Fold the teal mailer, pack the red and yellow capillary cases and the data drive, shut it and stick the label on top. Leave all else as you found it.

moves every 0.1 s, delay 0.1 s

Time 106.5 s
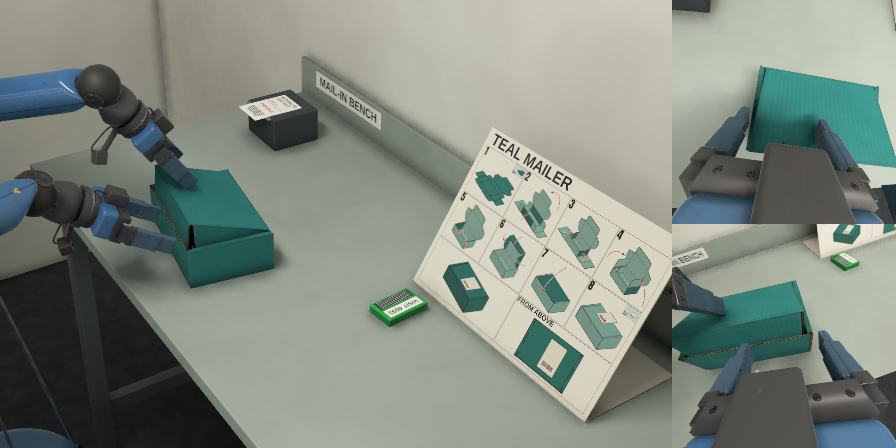C532 R430734616580550533538500407094e348683528 L434729657553582521538499408094e324689657

R498498497 L498519500
L499516500
L499513500
hold
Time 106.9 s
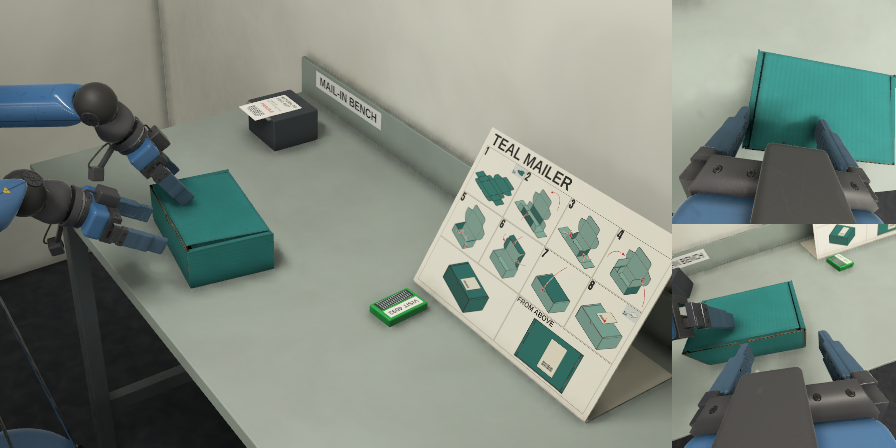C532 R428732613580550533537500407094e348682524 L432737656553582521538500407094e323689658

hold
hold
R501492500500499500460 L500496501500500501460
R502484501499499501460 L500488503500501501460
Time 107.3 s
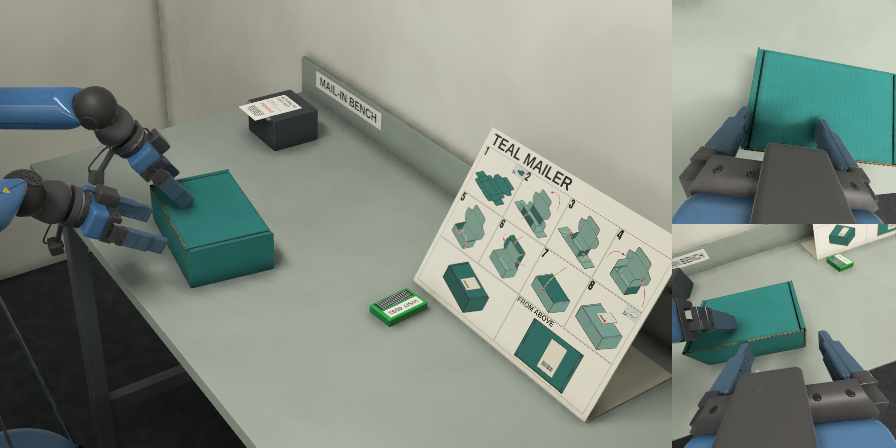C532 R428732613580550533538500407094e347682524 L432738656553582522538500407094e323689658

R508481501497496505460 L503479512503505501460
R515482501496492508500 L505477522507508502500
R519488501495490510460 L507484529510510503460
R520496501494488511460 L508493532511511504460
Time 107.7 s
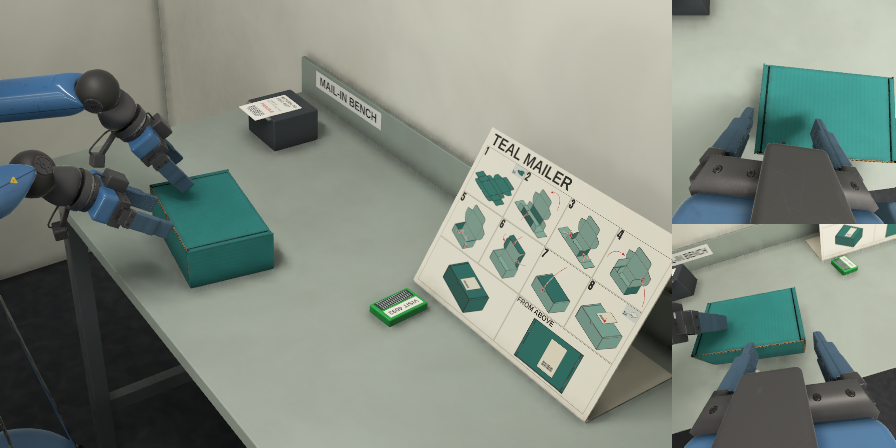C532 R432725613574557536544500410073e343682527 L433731661553582523531506405076e323689657

R521501502494487512460 L509499534512512504469
R522503502494487512460 L509500536512513504500
R522504501494487512460 L509500536512513504500
R522503501494487512500 L509500536512513504500
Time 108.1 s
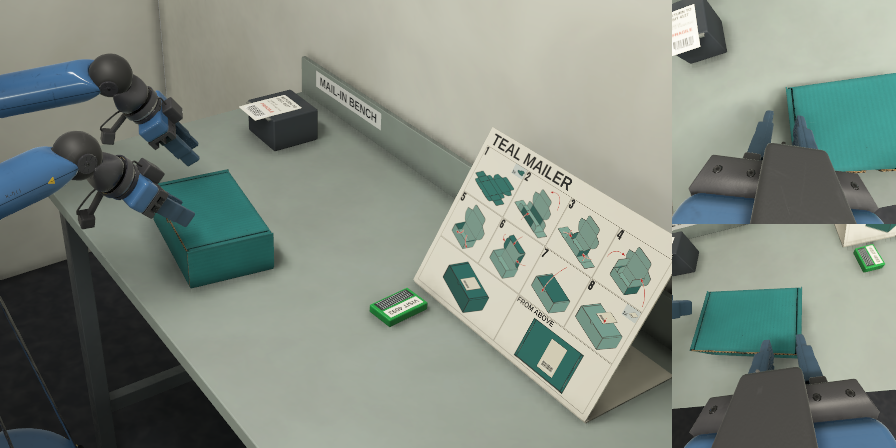C532 R441724614556572542559501419027e344686542 L437729676553581527512524404030e326689657

R521502500494487512500 L508500536513513505500
R521502500493487513500 L508499537513513505500
R521503500493487513500 L508499537513513504500
R522502499493487513500 L509500536512514504500
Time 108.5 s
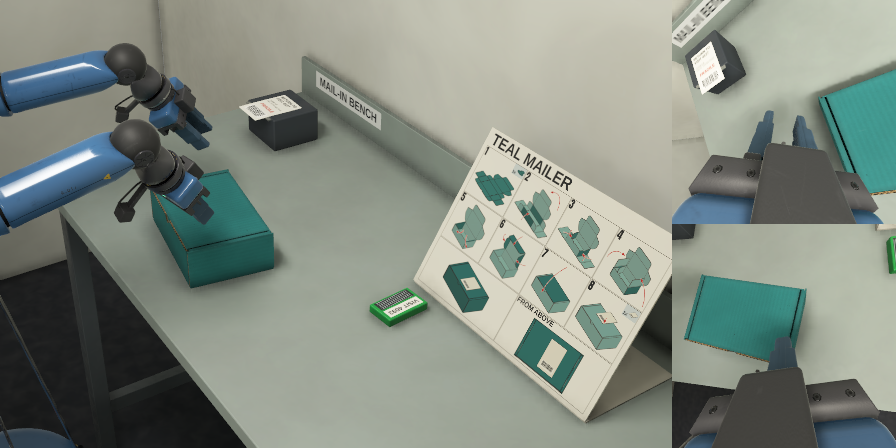C532 R450726614532584544573507432000e360689554 L441729692553579531491541409030e332688658

R522502499494487513500 L509500536512514504500
R522501499494487512500 L508499536513513504500
R521501498493487512500 L508499536513513504500
R520501498493488512500 L509499536512513504500
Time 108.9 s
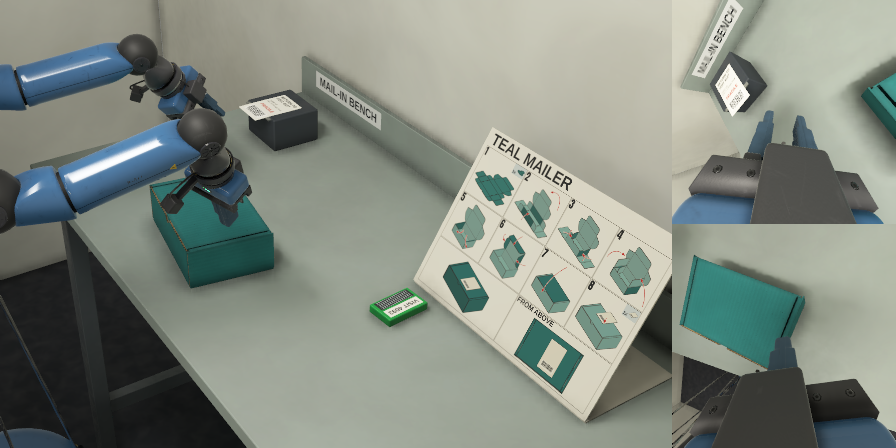C532 R460727613507591540583517447000e382686563 L445729708555576534470556423030e337688661

R517500498495490510500 L508500536512513505500
R512500499497493506500 L508499536513513505500
R506500500498497503500 L508499535512513504500
L508499534512513504500
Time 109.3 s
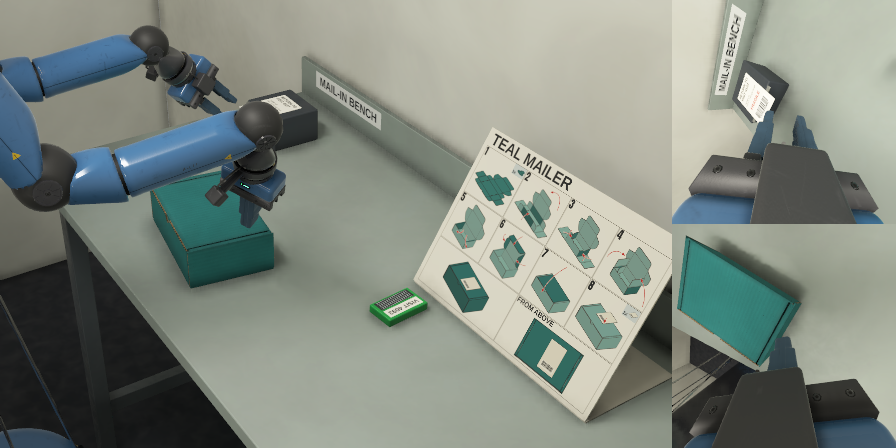C532 R468727613488594533588526459000e399680568 L449729724557574537452566442030e344686666

L506499527510510503500
R500499499500500500500 L504499519507507502500
L502499510504504501500
L501499503
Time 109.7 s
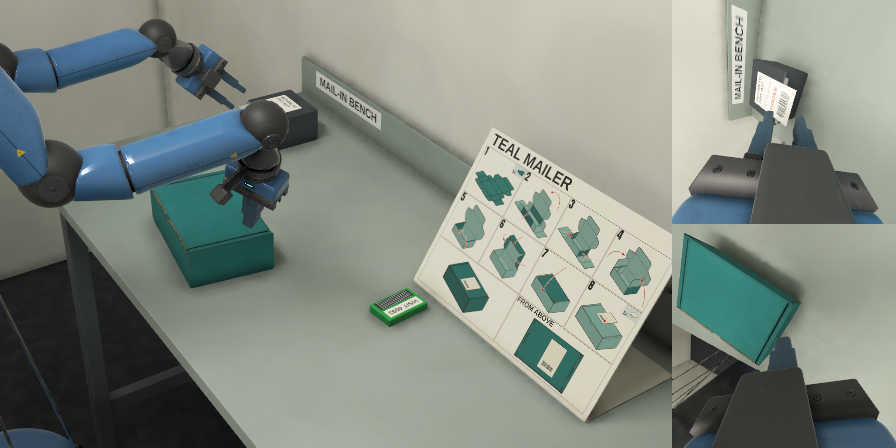C532 R468727613486594532587527459000e401679568 L452729737559571538441570461030e350685671

R500500500 L500499500
hold
hold
hold
hold
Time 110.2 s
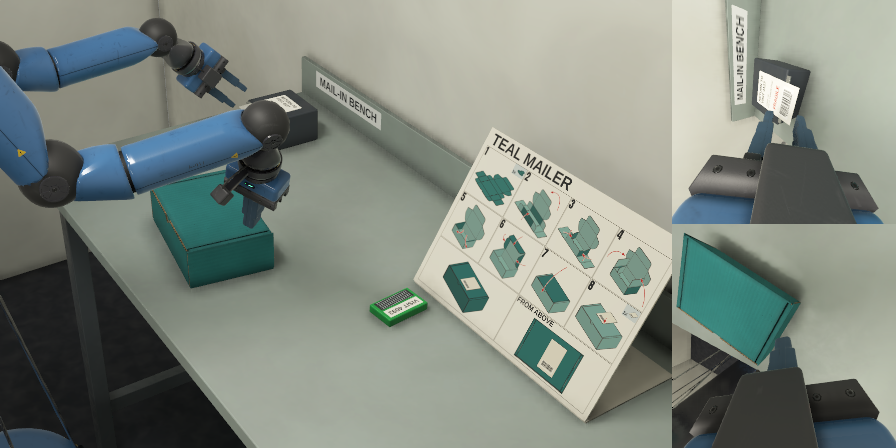C532 R468727613486594532587527459000e401679568 L452729737560571538440571462030e350684672

R499499500
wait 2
L500501500
L502507501
L506515503
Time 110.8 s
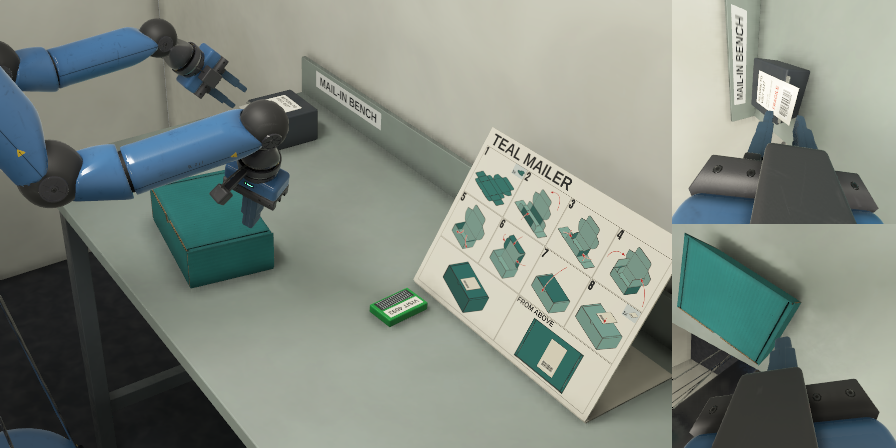C532 R468727613486594532587527459000e401679568 L452729738560571538440571462030e350684672

L512524505
L517529507500499500500
L518521509
L515508509
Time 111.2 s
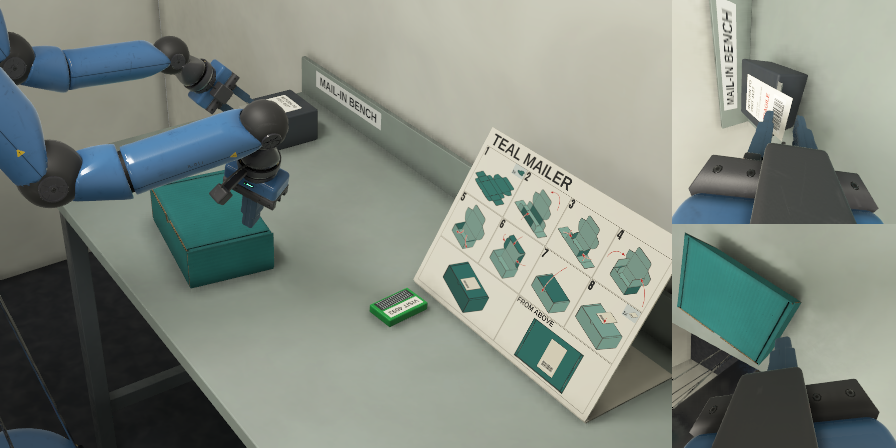C532 R468727613486594532587527459000e401679568 L458740740559571538441571462030e356682675

L510497506
L505490503
L502488501
L501488501
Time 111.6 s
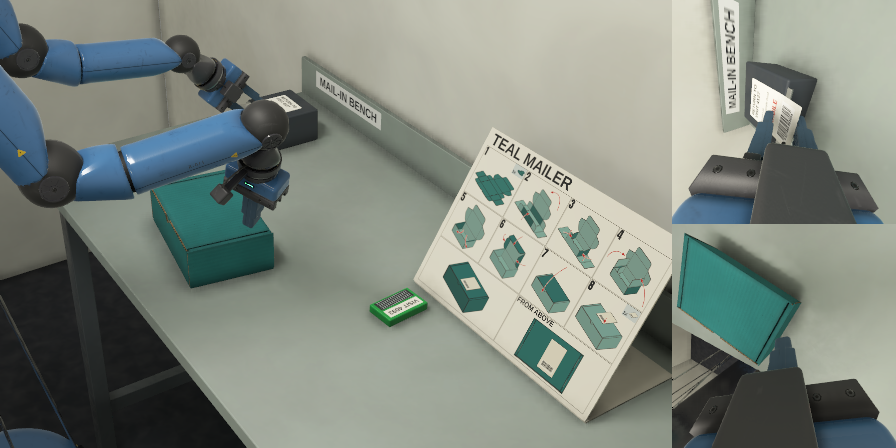C532 R468727613486594532587527459000e401679568 L462739742559571538441571462031e361679678

L501494501
hold
hold
hold
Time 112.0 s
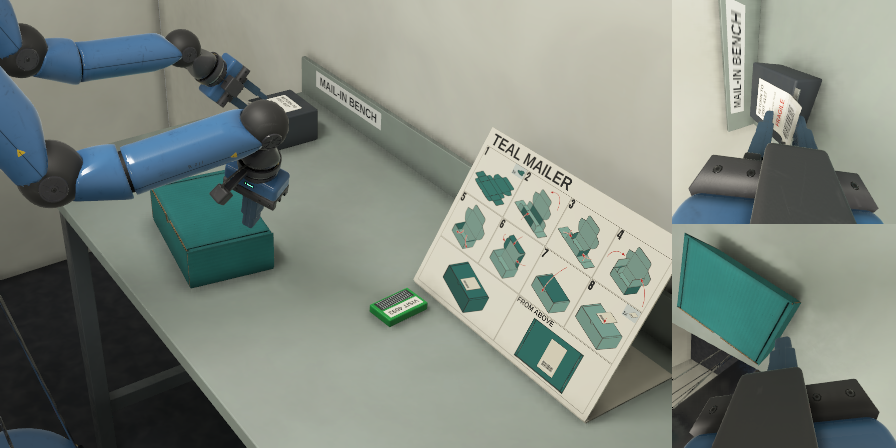C532 R468727613486594532587527459000e401679568 L462737743559571539441571462030e361679678

L499499500500500500470
hold
hold
hold
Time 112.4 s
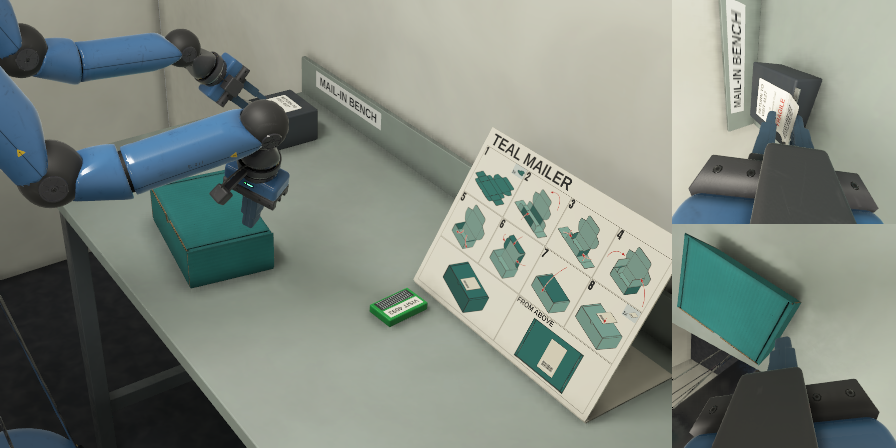C532 R468727613486594532587527459000e401679568 L462736743559571539441571462016e361679678

hold
hold
L501498500
R500500500498502500500 L503492501
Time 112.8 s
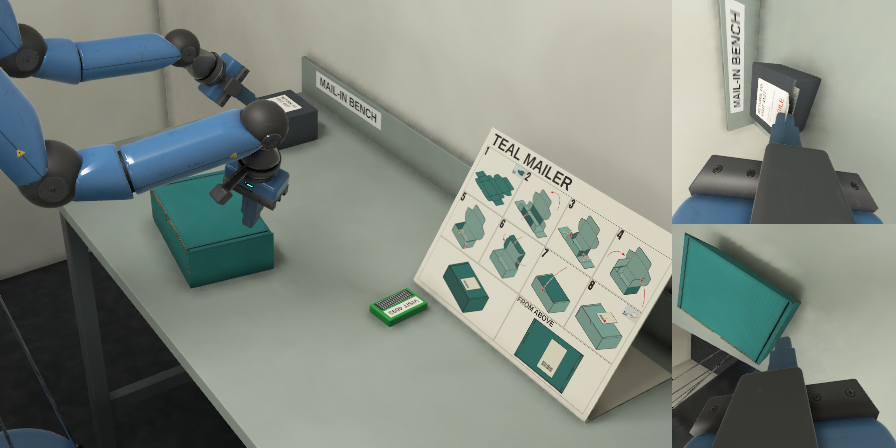C532 R468727613486594532587527459000e401679568 L462736743559571538440571462000e361679678

R500500500497506500500 L504484502
R500500501495510501500 L506476504
R500501500493514502500 L506471504
R500501500492516502500 L506467502
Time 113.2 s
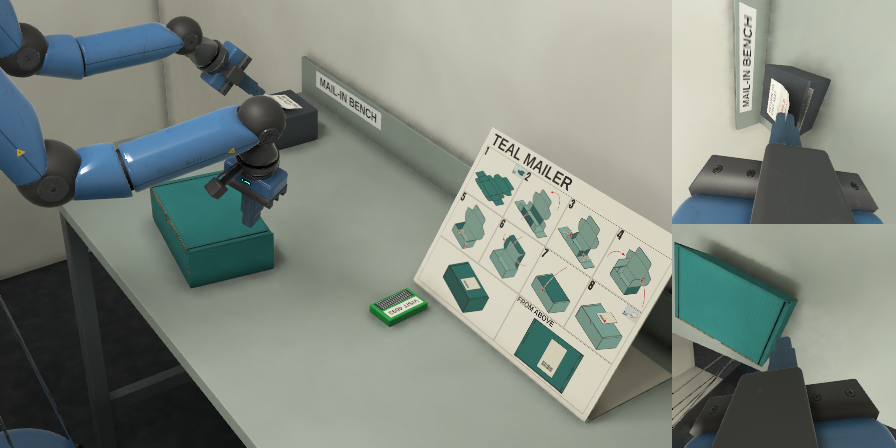C532 R468727613488596527582525448000e400679569 L464729744559571538441571462000e361679679

R500500500493515501500 L505468496
R500499500495511501500 L501475480500501500500
R499500499496507501500 L496483463500502500500
R499500499498504500500 L494491452500503500500
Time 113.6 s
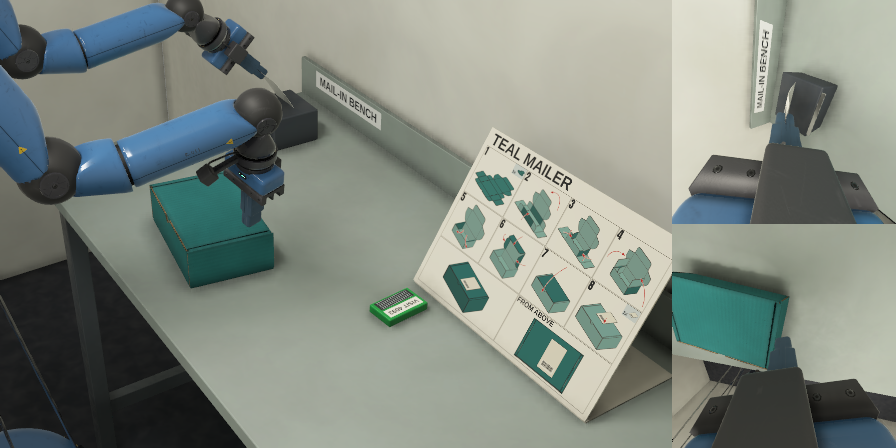C532 R468727613491598519569520430000e400679571 L465716736560571538440571462000e360681675

L492497448
L491500447500502500500
L491500447500503500500
L492501448500503500500
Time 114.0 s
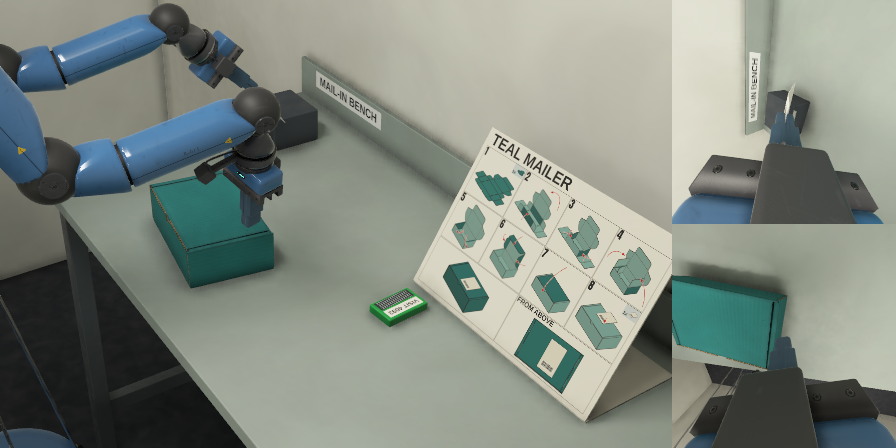C532 R468727613492598519568520429000e400679571 L461715716561571536439571464000e353684667

L492501448500502500500
L491500448500502500500
L491500447499503500500
L491500447499503500500
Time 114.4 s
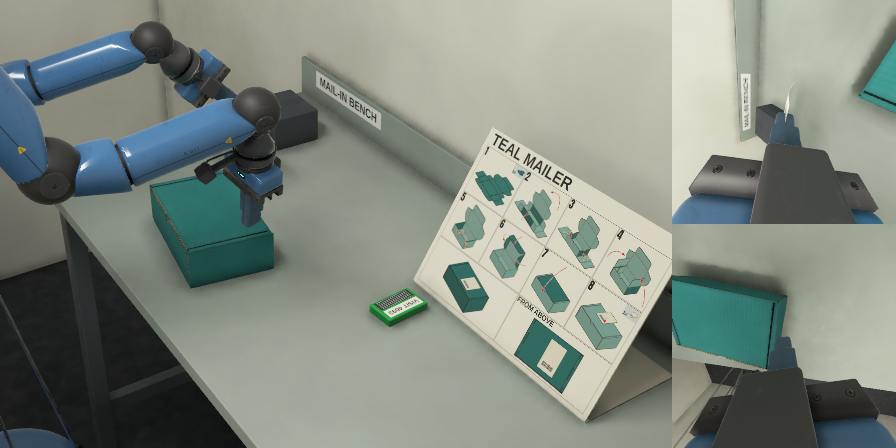C532 R468727613492598519568520429000e400679571 L457715690562571533438571467000e342687659

L491500447500503500500
L492500448
L492500448500502500500
L491500448499503500500
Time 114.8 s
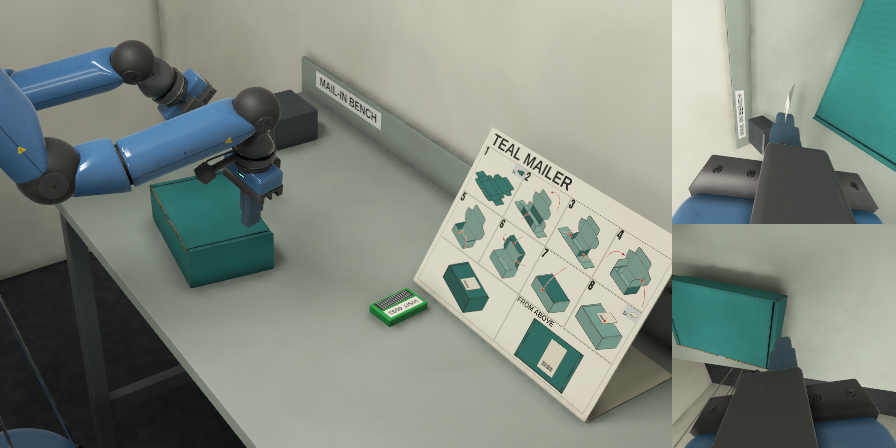C532 R468727613492598519568520429000e400679571 L454715669563571532437571469000e338688657

L492500448499503500500
L492500449500503500500
L492500453
L494499464500502500500
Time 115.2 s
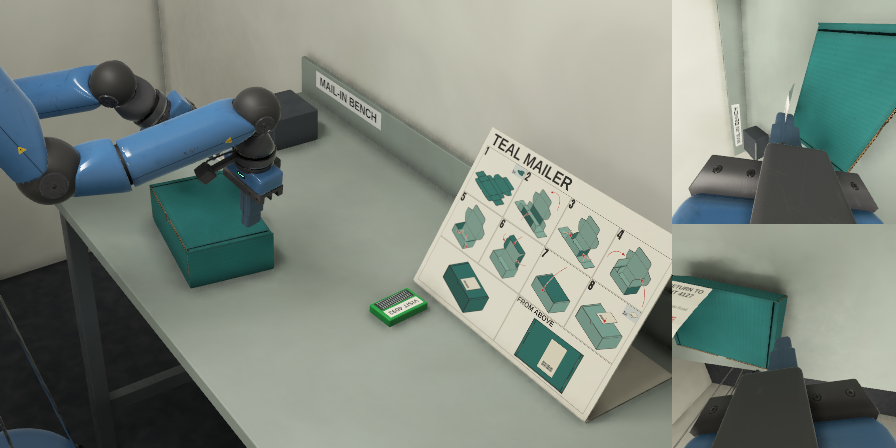C532 R468727613492598519568520429000e400679571 L449715644565570530436571471000e337688653

L497499477
L499500490
hold
L500500500
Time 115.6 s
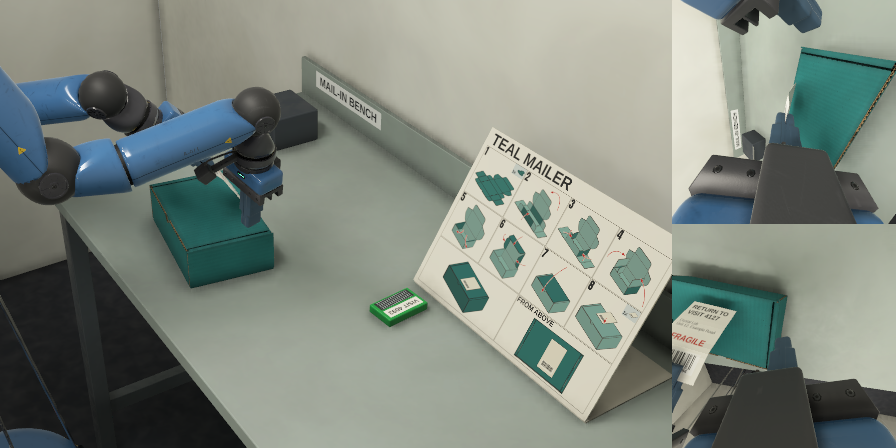C532 R468727613492598519568520429000e400679571 L448714638565570529435571472000e338688652

hold
L499501500
L500506500
L500511499499499500500
L499514499
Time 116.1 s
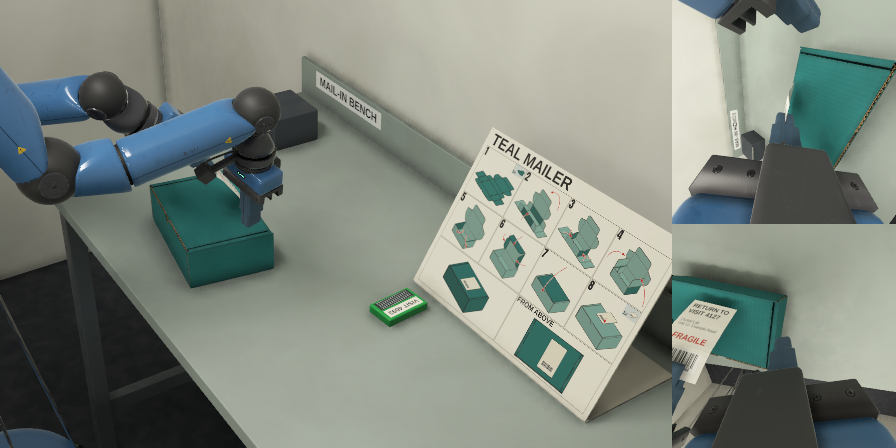C532 R468727613492598519568520429000e400679571 L448716638565571529435571472000e338688652

R500500501 L497515498
R500500503501498500500 L493515496
R499501507502495500500 L490514495
R498502513504491499500 L489513496
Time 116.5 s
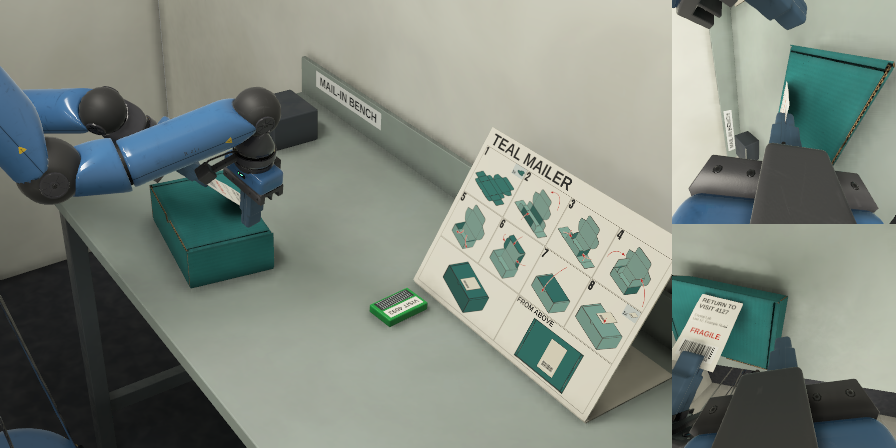C532 R468728613491598520569520430000e400679571 L447722637565571529435571471000e336688653

R498503518506487498500 L490515496
R498504520507485499500 L492516496
R497505522507485499500 L494516497
R493506528507487499500 L496516499
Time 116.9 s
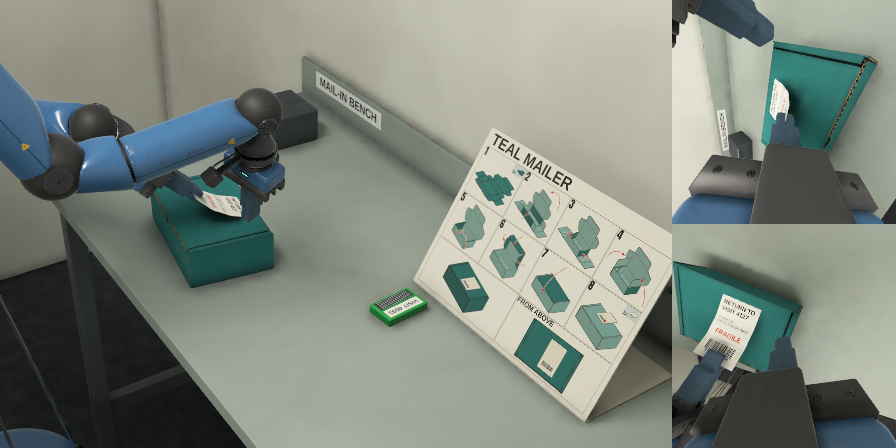C532 R467729622488596527582525448000e402678573 L442730635565571529436571471000e333688654

R488507534506490499500 L497513499
R484508538503494499500 L498507499
R481510537
R485513527
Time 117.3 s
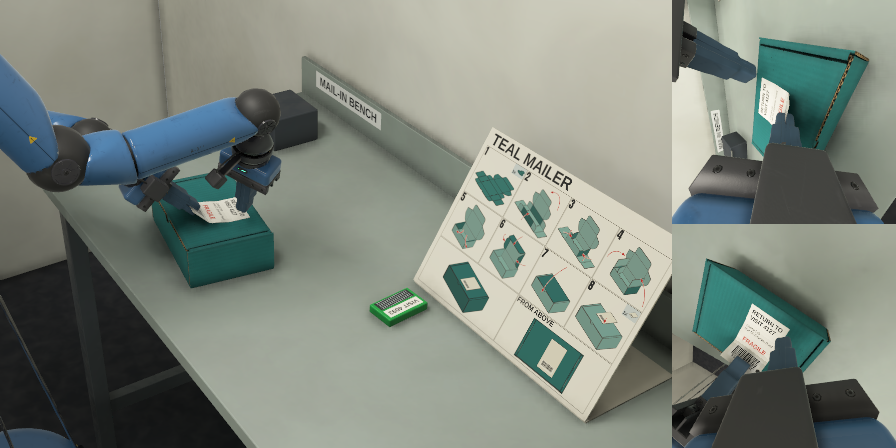C532 R462733637486594531588526461000e401677579 L442734635565571529436571471000e332688654

R492514514
R498513505
R500510500
R500505499
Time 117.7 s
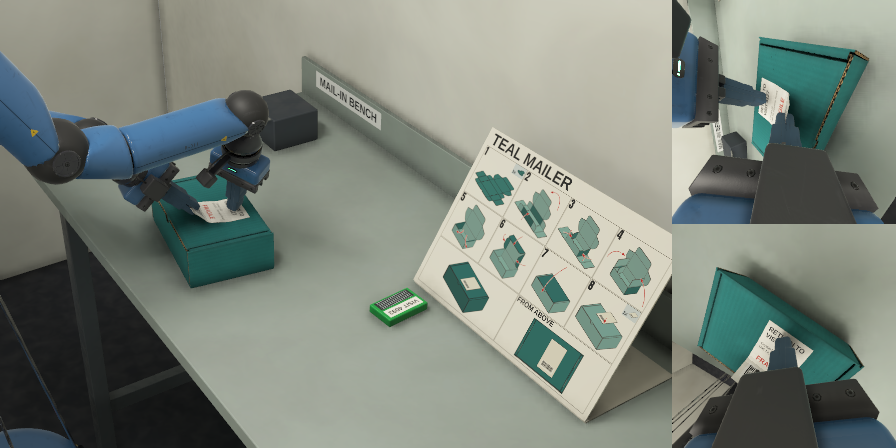C532 R458738643486594531588526461000e400676580 L441734635565571529436571471000e332688654

L500500500500500500500
hold
hold
L500500500500500500514
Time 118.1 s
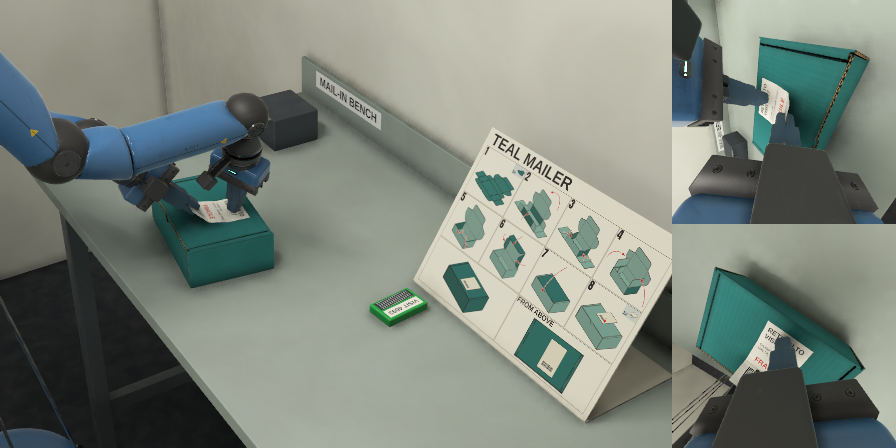C532 R458739643486594531588526461000e400676580 L441734635565570529436571471000e333688654

hold
hold
hold
hold
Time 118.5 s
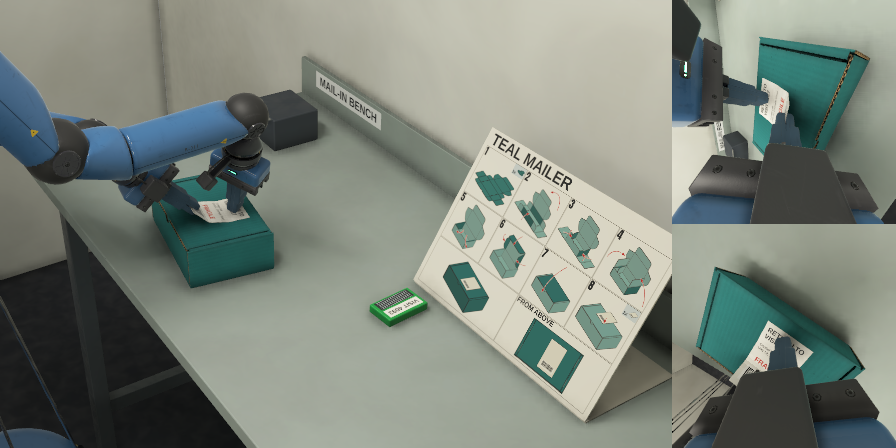C532 R458739643486594531588526461000e400676580 L441734635565570529436571472004e333688654

hold
L498497499
L493492496
L485485499499500501500
